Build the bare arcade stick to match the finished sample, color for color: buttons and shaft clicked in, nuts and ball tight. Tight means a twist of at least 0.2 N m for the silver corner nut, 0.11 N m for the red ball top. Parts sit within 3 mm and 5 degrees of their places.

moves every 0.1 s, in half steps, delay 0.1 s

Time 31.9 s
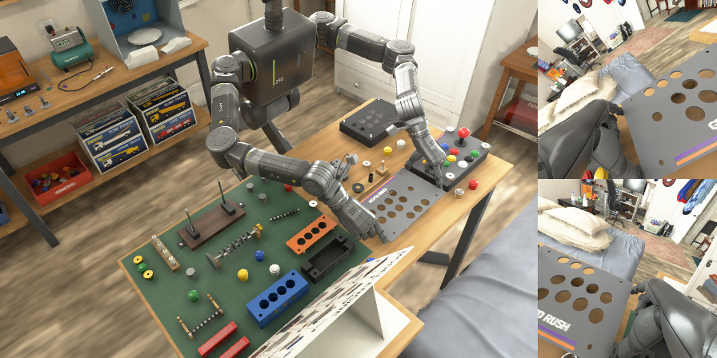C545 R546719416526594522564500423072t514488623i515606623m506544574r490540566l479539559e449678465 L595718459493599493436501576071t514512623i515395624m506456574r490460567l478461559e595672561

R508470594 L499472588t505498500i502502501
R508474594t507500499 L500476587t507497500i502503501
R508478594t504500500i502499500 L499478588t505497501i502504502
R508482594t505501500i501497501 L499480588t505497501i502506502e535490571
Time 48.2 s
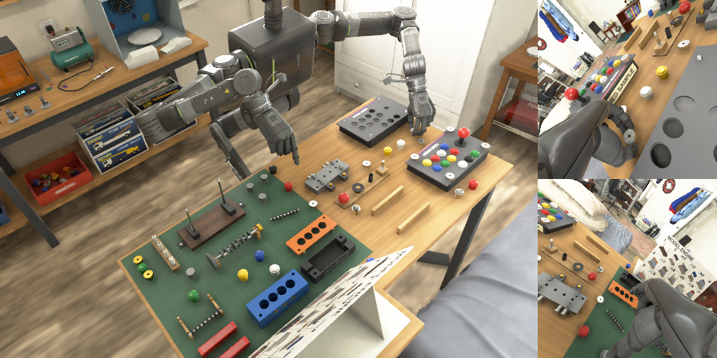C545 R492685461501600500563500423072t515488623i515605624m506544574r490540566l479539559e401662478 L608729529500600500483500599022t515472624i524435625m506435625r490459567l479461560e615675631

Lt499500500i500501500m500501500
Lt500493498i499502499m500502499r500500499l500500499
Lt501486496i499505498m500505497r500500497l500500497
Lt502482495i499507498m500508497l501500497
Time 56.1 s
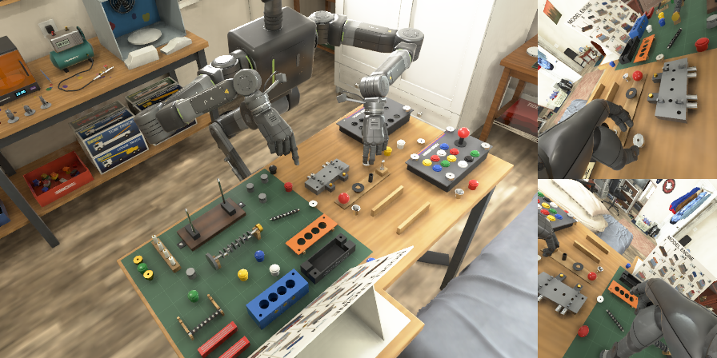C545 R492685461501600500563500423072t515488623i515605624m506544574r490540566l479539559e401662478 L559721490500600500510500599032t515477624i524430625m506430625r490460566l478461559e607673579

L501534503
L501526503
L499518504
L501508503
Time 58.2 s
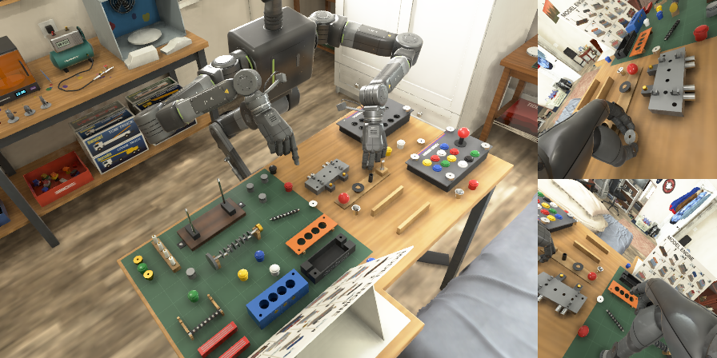C545 R492685461501600500563500423072t515488623i515605624m506544574r490540566l479539559e401662478 L560729490500600500510500600019t515472625i524437625m506438626r490460566l478461559e607678580

Lt501490497i499503499m500505498r500500498l501499499
Lt502483495i499505498m499508497r500500497l501499497
L501490503t501487497i499504498m499506498r500500497e501488498
L501476503i499505498r500500497l501500497
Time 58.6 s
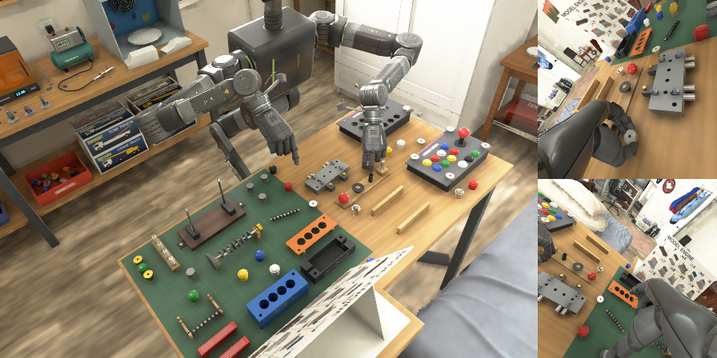C545 R492685461501600500563500423072t515488623i515605624m506544574r490540566l479539559e401662478 L560729490500600500510500600017t515470624i524438625m506438625r490460563l479461557e607678580

L503456514t501489498m500507498r500500497
L510440533l500500498
L517434554r500500497l500500498
L520438571
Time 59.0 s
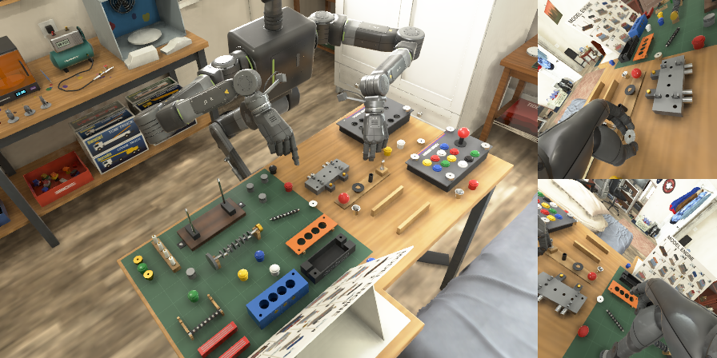C545 R492685461501600500563500423072t515488623i515605624m506544574r490540566l479539559e401662478 L561720494500600500510500600017t515470624i524437625m506438626r490460560l479461554e609673582

L524450580t500487496i499506499m500507497r500499497l500499498
L524464583502500501500t500485495i499507498m500508496
L521478574t500483495i499508498m500509496e517484569
L514490555r500499499l500499499
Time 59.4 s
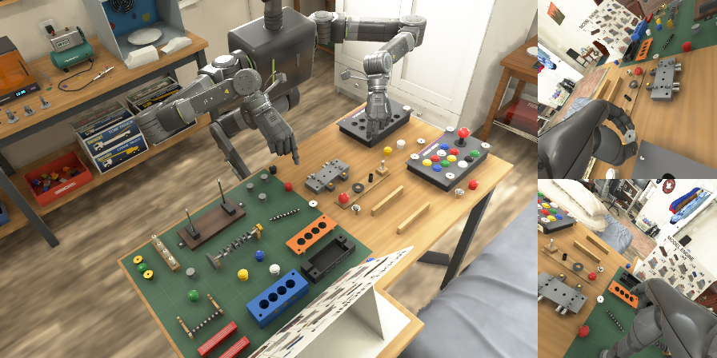C545 R492685461501600500563500423072t515488623i515605624m506544574r490540566l479539559e401662478 L565711510500600500510500600017t515470624i524438625m506438625r490459557l479460552e614668596

L508498534t501484495
L503500517r499499499l500499499
hold
hold
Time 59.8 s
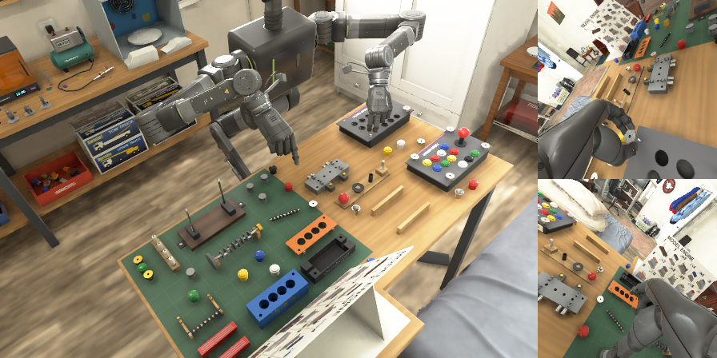C545 R492685461501600500563500423072t515488623i515605624m506544574r490540566l479539559e401663478 L567710515500600500510500600017t515470624i524438625m506438625r490458556l478458551e616667604

L500512500
L500522500
L501524503
L501516503
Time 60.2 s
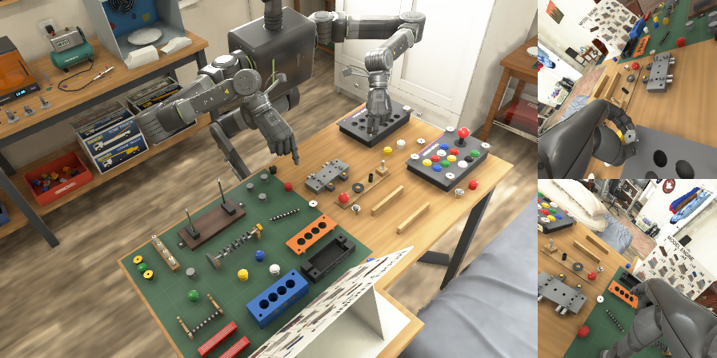C545 R492685461501600500563500423072t515488623i515605624m506544574r490540566l479539559e401663478 L567713515500600500510500599017t515470624i524438625m506438625r490458556l478458551e616669604

L501512503
L499508502
L499506502
L499504502500504500500
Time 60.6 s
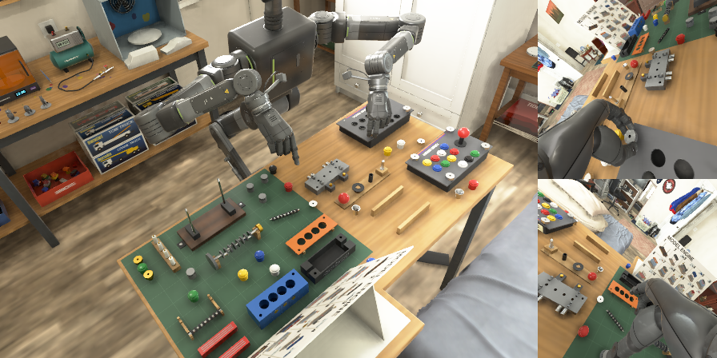C545 R492685461501600500563500423072t515488623i515605624m506544574r490540566l479539559e401663478 L567716515500600500510500600017t515470624i524438625m506438625r490458556l478458551e616670604

L499502502500532500500
L499502504500564500500
L501500503500582500500
L501500503500580500500
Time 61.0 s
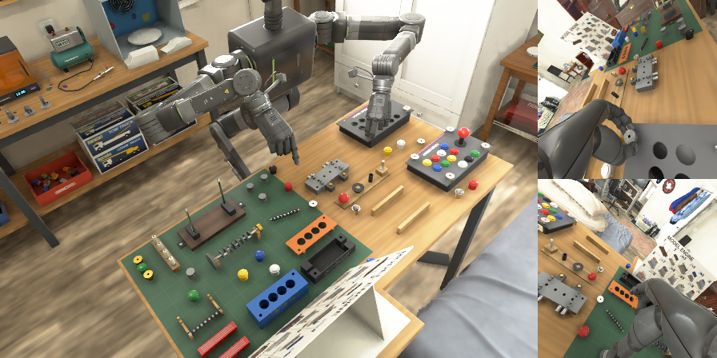C545 R492685461501600500563499423072t515488623i515605624m506544574r490540566l479539559e401663478 L567716515500600500538500593017t515470624i524438625m506438625r490458556l478458551e616671605

L499500502499554502500
hold
hold
hold
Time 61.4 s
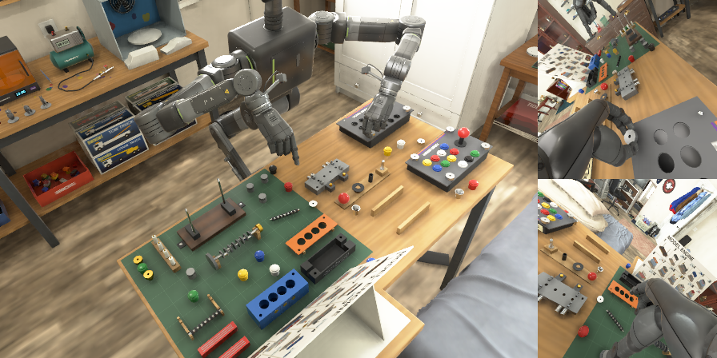C545 R492685461501600500563500423072t515488623i515605624m506544574r490540566l479539559e401663478 L567716515500600500564500577017t515470624i524438625m506439625r490458556l478458551e615672603

Lt500491498i499503499m500504499
Lt501500500i500500501m500501500
Lt500501500i500499500m500499500
Lt500501500i500499500m500498500
Lt500502500i500498500m500498500
Lt500502500i500497500m500497500
Lt500505500i500494500m500493500r500500503l500501503
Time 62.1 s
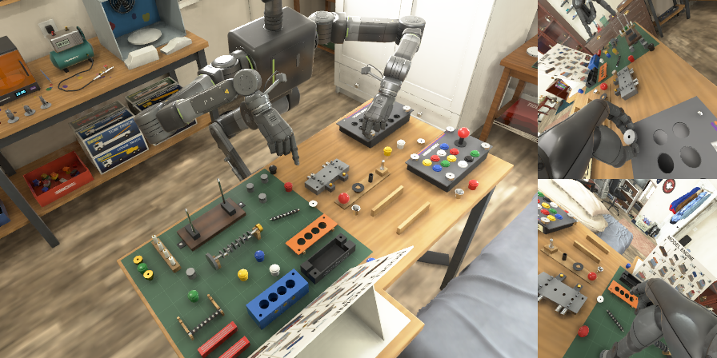C545 R492685461501600500563500423072t515488623i515605624m506544574r490540566l479539559e401663478 L567717515500600500564500577022t516474625i524436626m506436626r490458556l478458551e615672603

Lt500503500r500501504
Li500496500r501503505l501502506
Lr500501505
L501490503r500500504l500500503
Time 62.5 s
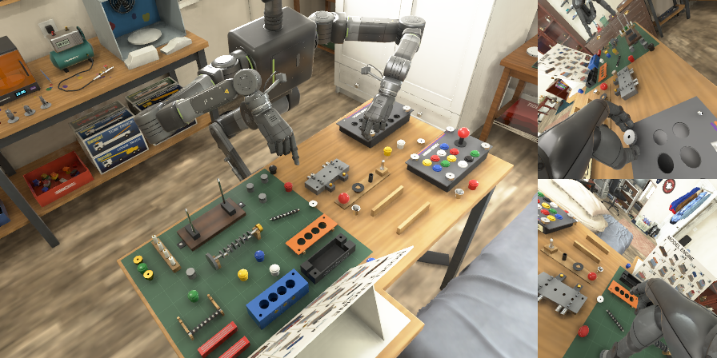C545 R492685461501600500563500423072t515488623i515605624m506544574r490540566l479539559e401663478 L567717515500600500564500577032t515477625i524430626m506430626r490460561l478460556e615672603

L503476502r500499503l500500502
L521468502500498500500r500500502l500500502
L552474501r500500502e503484514
L582486499500496500500
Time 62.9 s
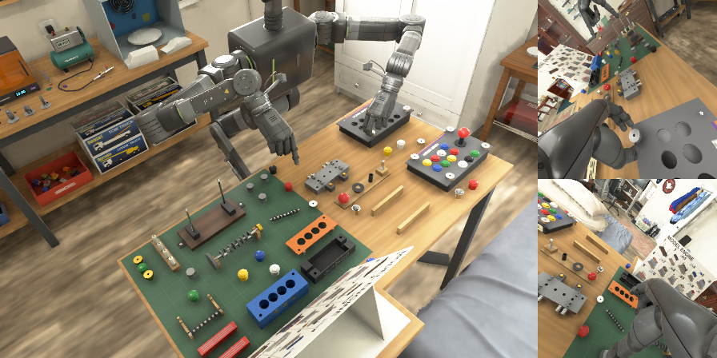C545 R492685461501600500563500423072t515488623i515605624m506544574r490540566l479539559e401663478 L570713515500600500564500577032t515477625i524430626m506429626r490460565l478461559e615671603

L600498497500496500500
L609508498501496498500
L612512497499496497500
L606516498498496499500
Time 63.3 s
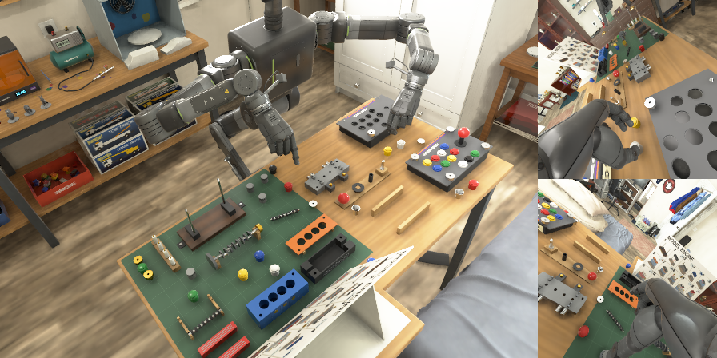C545 R492685461501600500563500423072t515488623i515605624m506544574r490540566l479539559e401663478 L590713514500600501562500579032t515477625i524430626m506429626r490460566l478460559e616671607

L595520498500496500500
L575522499500496500500
L552520498501496498500e499502494
L531512501499496497500
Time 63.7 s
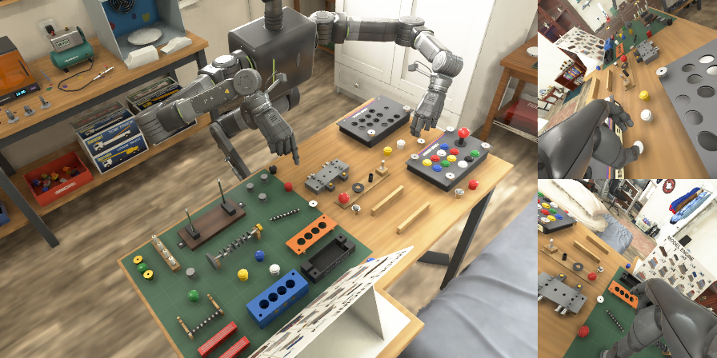C545 R492685461501600500563500423072t515488623i515605624m506544574r490540566l479539559e401663478 L608717513499600500559500580032t515477625i524430626m506429626r490460566l478460559e616673607

L512502500
hold
hold
hold
hold
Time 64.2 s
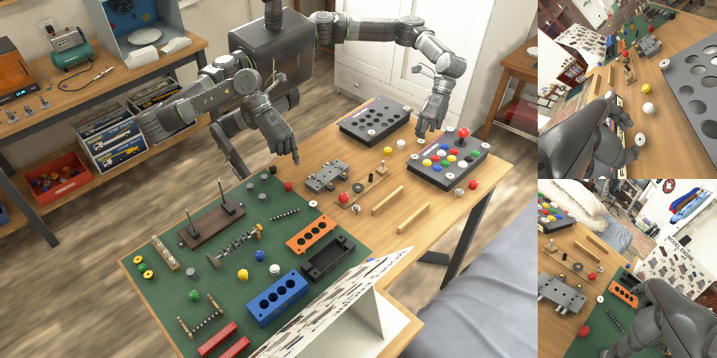C545 R492685461501600500563500423072t515488623i515605624m506544574r490540566l479539559e401663478 L611718513500600500558500581032t515477625i524430626m506429626r490460566l478460559e616673607

hold
L497498501
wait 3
L499510502
L499520502
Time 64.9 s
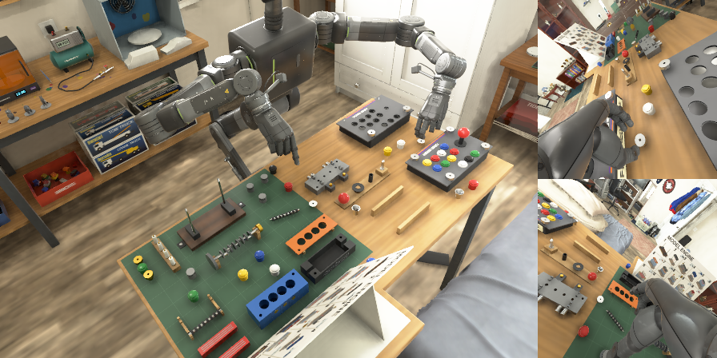C545 R492685461501600500563500423072t515488623i515605624m506544574r490540566l479539559e401663478 L611719513500600500558500581032t515477625i524430626m506429626r490460566l478460559e616673607

L499532502
L499534502499498502500
L499534502
L501526503
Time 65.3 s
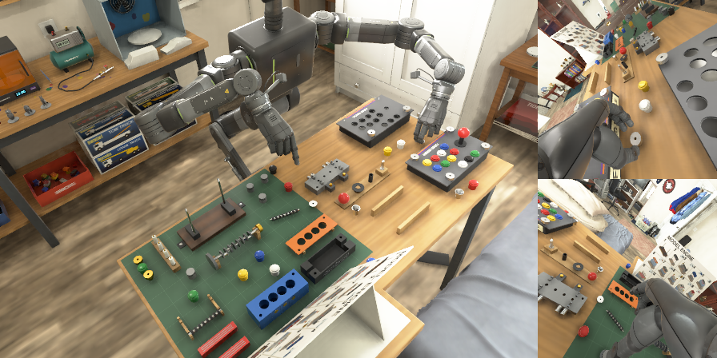C545 R492685461501600500563500423072t515488623i515605624m506544574r490540566l479539559e401663478 L610725513500600500558500581032t515477625i524430626m506429626r490460566l478460559e615676607

L501516503
L499508502
L499502502
L499500502
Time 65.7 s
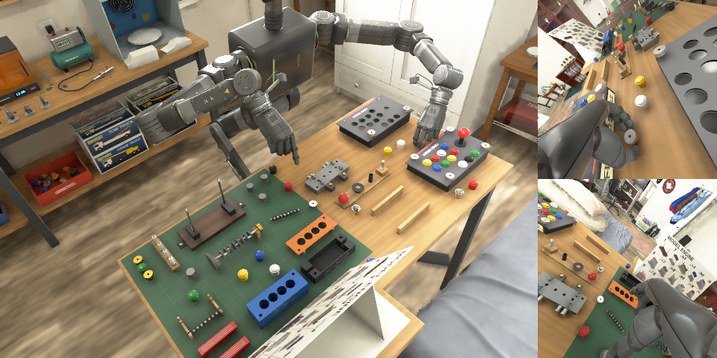C545 R492685461501600500563500423072t515488623i515605624m506544574r490540566l479539559e401663478 L611729513500600500558500582032t515477625i524430626m506429626r490460566l478460559e615678607

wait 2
Lt500494500i500506500m500506500
hold
Li500506500m500506500
Lt499495500i500506500m500506500
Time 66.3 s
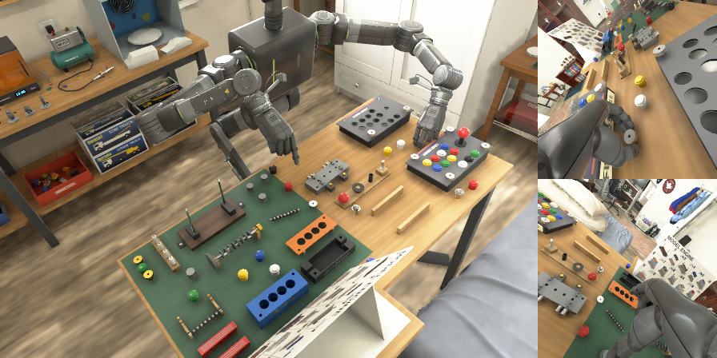C545 R492685461501600500563500423072t515488623i515605624m506544574r490540566l479539559e401663478 L611729513500600500558500582024t516473625i524434626m506434626r490460566l478460559e615678607

Li500506500m500506500
Lt500497499i499502499m500502499
Lt501490497i499504498m500504497r500500498l501500499
Lt502483494i499506497m499506496r500500497l501500497
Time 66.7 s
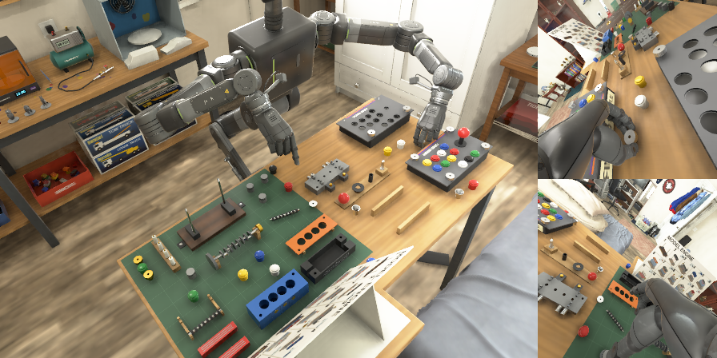C545 R492685461501600500563500423072t515488623i515605624m506544574r490540566l479539559e401663478 L610729513500600500558500582019t515472625i524438626m507438626r490460566l478460559e615678607

L499490502t502482494i499508497m499508496r500500497
L499478502500498500500i498509498m499509497r500500497l501500498
L495458511500496500500m500509497r500500497l501500498
L490442527500494500500i498509497l500500498e506470530
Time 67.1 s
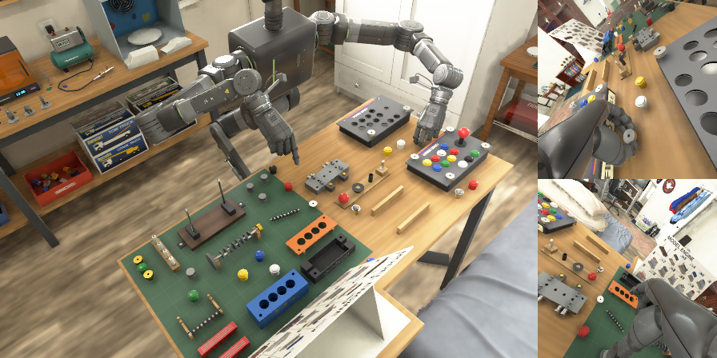C545 R492685461501600500563500423072t515488623i515605624m506544574r490540566l479539559e401663478 L610727513499600500557500582017t515469624i524438625m506437625r490460562l479460556e615678607

L480436544500492500500t501484495r500500497l500500498
L471442562500492500500
L466450573500492500500r500499497l500499498
L466458581500490500500
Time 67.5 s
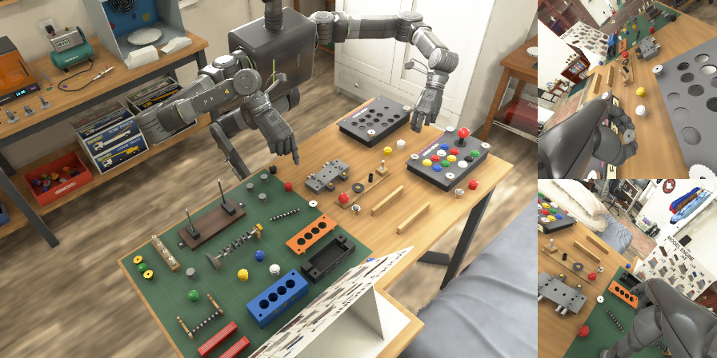C545 R492685461501600500563500423072t515488623i515605624m506544574r490540566l479539559e401663478 L607716521500600500553500585017t516470624i524438625m506438625r490460559l479460554e616672617

L464468584500490500500
L461474585501492503500r500499499l500499498
L460480586501492503500
L462484587502492501500
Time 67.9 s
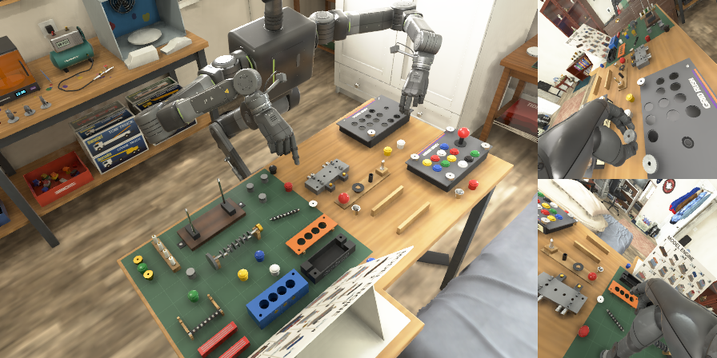C545 R492685461501600500563500423072t515488623i515605624m506544574r490540566l479539559e401663478 L600709537500600500547500588017t516470624i524438625m506438625r490459557l478459552e614669634

L461490589500492500500r499499499
L461496589500492500500
L460504586502492501500
L463510578502492501500
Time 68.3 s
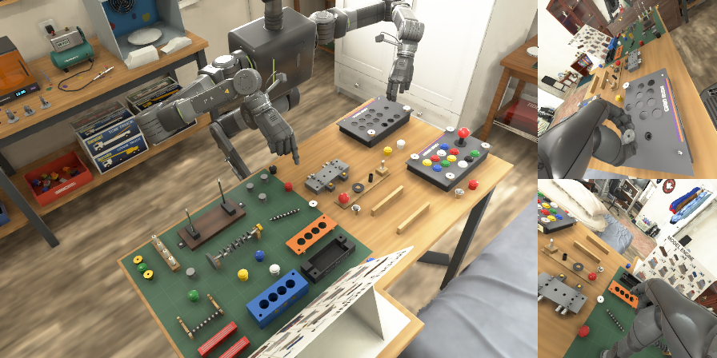C545 R492685461501600500563500423072t515488623i515605624m506544574r490540566l479539559e401663478 L592707555500600499542500591017t516470624i524438625m506438625r490458556l478458551e608667653

L470514564502492501500
L480516544500492500500
L488512526500494500500
L495506511501496503500
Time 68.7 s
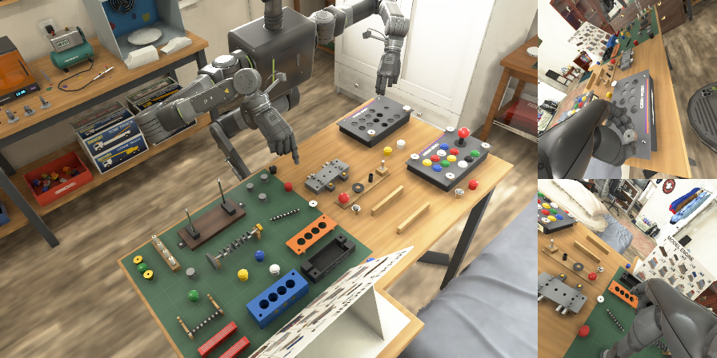C545 R492685461501600500563499423072t515488623i515605624m506544574r490540566l479539559e401663478 L586710569500600500536500593017t516470624i524438625m506438625r490458556l478458551e598665667

hold
hold
hold
hold
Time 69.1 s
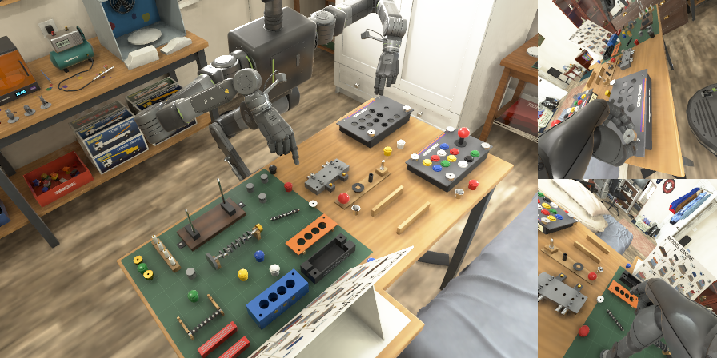C545 R492685461501600500563499423072t515488623i515605624m506544574r490540566l479539559e401663478 L585711570499600500535500594017t516470624i524438625m506438625r490458556l478458551e597664669

hold
hold
L503500499
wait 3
L497508501499500497500
L496518502
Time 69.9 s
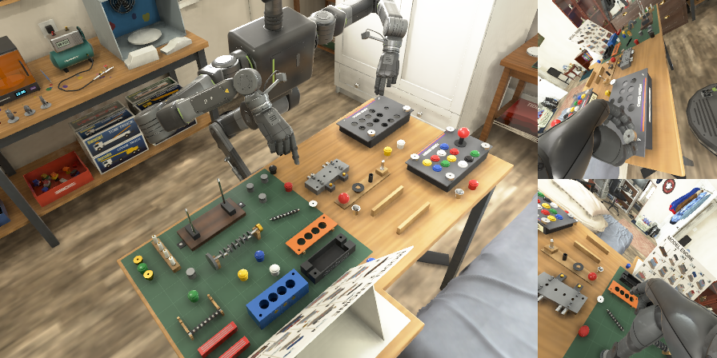C545 R492685461501600500563499423072t515488623i515605624m506544574r490540566l479539559e401663478 L585711570499600500535500594017t516470624i524438625m506438625r490458556l478458551e597664669

L496520502
L499516502
L500512500
L500510500t500484495
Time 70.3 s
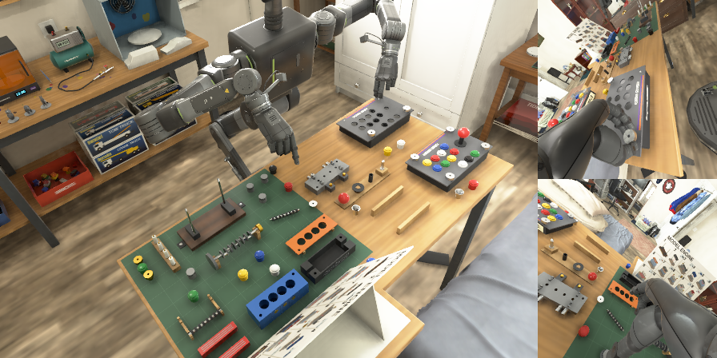C545 R492685461501600500563499423072t515488623i515605624m506544574r490540566l479539559e401663478 L585715570500600500535500594017t516470624i524438625m506438625r490458556l478458551e597664669

L500506500
L500504500500506500500
L500502500500534500500
L500502500500564500500
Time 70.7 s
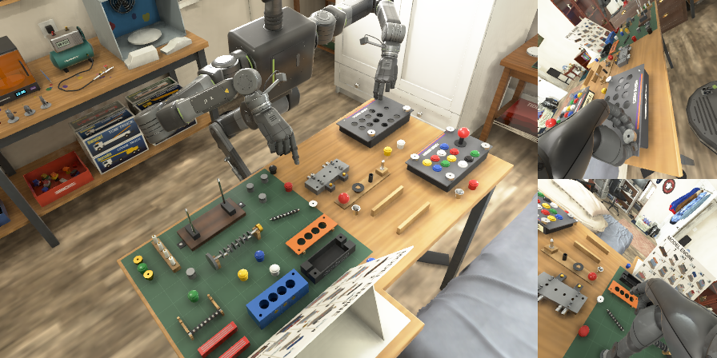C545 R492685461501600500563499423072t515488623i515605624m506544574r490540566l479539559e401663478 L585716570500600500536500593017t515470624i524438625m506438625r490458556l478458551e597664669

L500500500500582500500
L499498502500580500500
L499498502500552500500
hold
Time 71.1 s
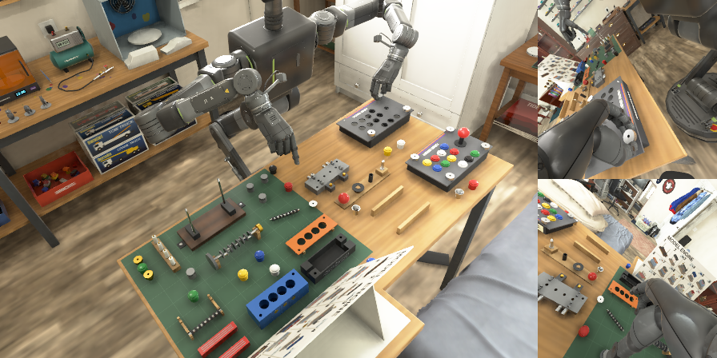C545 R492685461501600500563499423072t515488623i515605624m506544574r490540566l479539559e401663478 L585717570500600499576500565017t515470624i524438625m506437626r490458556l478458551e603667660

hold
hold
Ri501500500m500500501
Ri503500500m499501512
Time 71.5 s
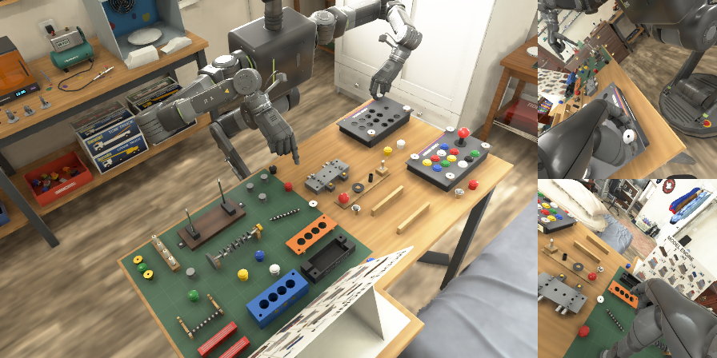C545 R492685461501600500563499423072t515488623i515605624m506544574r490540566l479539559e401663478 L585717570500600499582500558017t515470624i524438625m506437626r490458556l478458551e605668658

Ri505501500m498514534
Ri507502500m499536546
Rm501557535
Rm502541516
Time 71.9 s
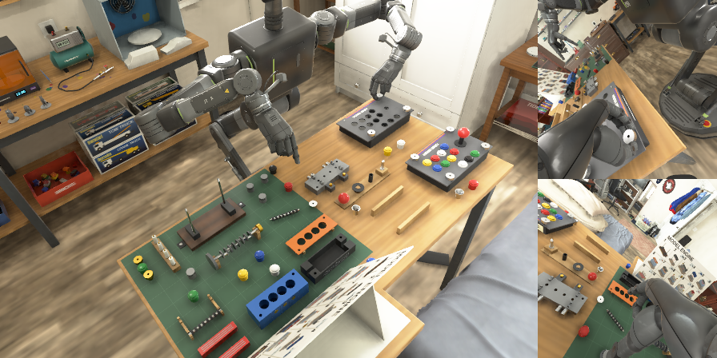C545 R492685461501600500563500423078t515488623i520603625m505557610r490540566l479539559e401663478 L585717570500600499582500558017t515470624i524438625m506437626r490458556l478458551e605668658

Rm501526501
Rm500511499
hold
Rt500506501i500498500m500497500 L500498500500502500500t501486496i499507498m500508496
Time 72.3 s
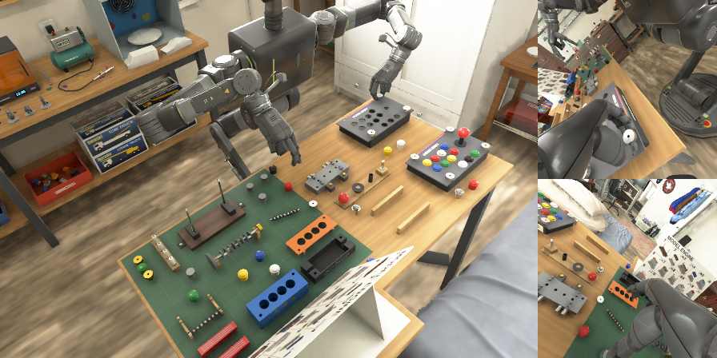C545 R492685461501600500563500423096t515487623i523605624m506603625r490540566l479539559e401663478 L585717570500600499582500558017t515470624i524438625m506437626r490458556l478458551e605668658

Rt500512501i500493501m500489500 Lt500494499i500503500m500503499
Rt500516501i500488500m500487500 Lt500501500i500499500m500499500
Rt500513500i501487500m500487500 Lt500501500
Rt500513500i501488500m500487500 Lt500501500i500498500m500498500
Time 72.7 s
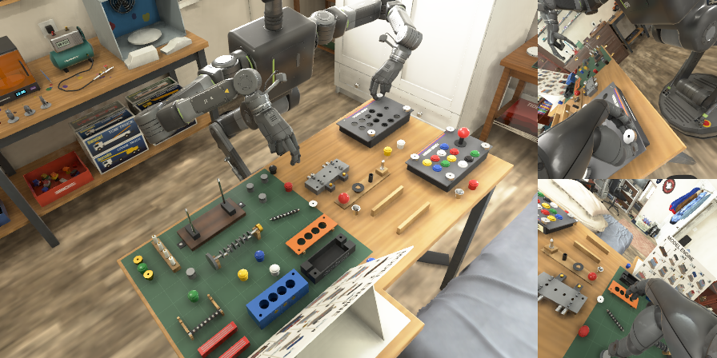C545 R492685461501600500563499423082t515499624i523597625m506595625r490540566l479539559e401663478 L585717570500600499582500557019t515471624i524437626m506437626r490458556l478458551e605668658

Rt500513500i500487500m500488500 Lt500502500i500498500m500498500
Rt500513500i500487500m500488500 Lt500504500i500495500m500495500
Rt500509500i500488500m500490500 Lt500505500i500495500m500494500r500502503l500501501
Rt500506500i500498500m500497500r500500499 Lt500503500i500496500m500496500r500502506l500502505
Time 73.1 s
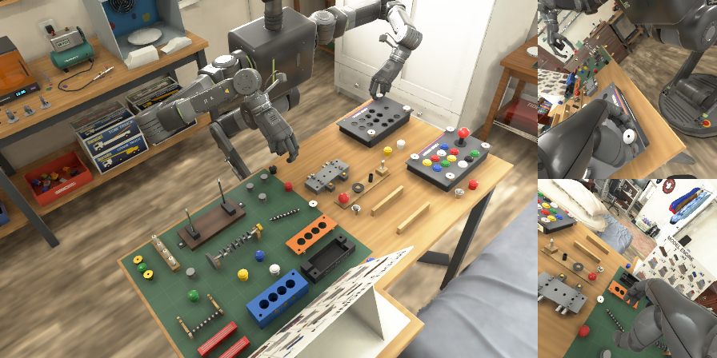C545 R492685461501600500563499423049t515515624i524580625m506579625r490540566l479539559e401663478 L585717570500600499582500557024t515473624i524434625m506434626r490458556l478458551e605668658

Rt500498500i500499500m501500500r501500500 Ll500501504
Rt500499500i500499500m501500500r500500501 Ll501501506
Rt501512498i499492499m500493499r500500499l500500499 Lr500500502
Rt500501500i500499500m500499500r499500500l500501500 Lr500500502l501501504
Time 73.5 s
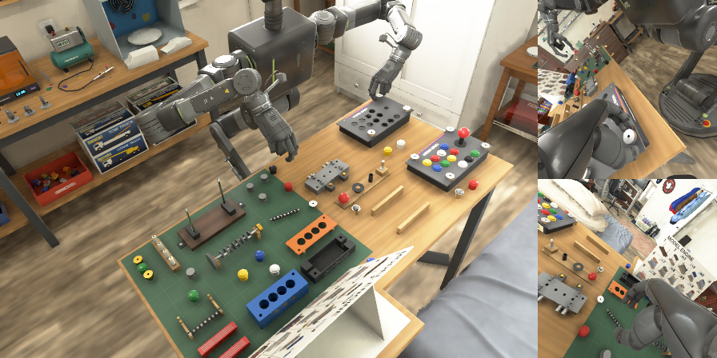C545 R492685461501600500563499423042t515518624i524575625m507576625r491540566l479539559e401663478 L585717570500600499582500557031t515476624i524430625m506430626r490460562l478460556e605668658

Rt500504500i500498500m500498500l500501500 Lr500500502
R500500500t499495501i500502501m500501501l500500501 Lr500500502
R509516494500492500500 L499488502500496500500r500500502
R520536487500480500500e500506500 L499476502500492500500
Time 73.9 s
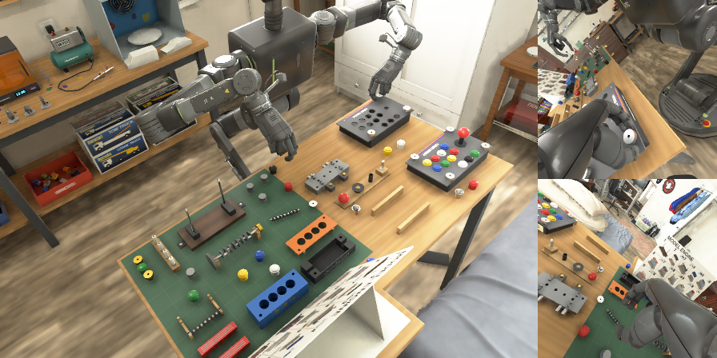C545 R492685461501600500563499423034t515523624i524572625m507572625r490540566l479540559e401663478 L585717570500600499582500557031t515477624i524430625m506430626r490460565l479461560e605668658

R535560480502472501500t500499500e505506496 L503472499500482500500
R545576472500470500500e514516490 L507474500500472500500
R550586468500470500500e524524485 L513476502500464500500
R551590469500470500500e529526481 L518476502500462500500
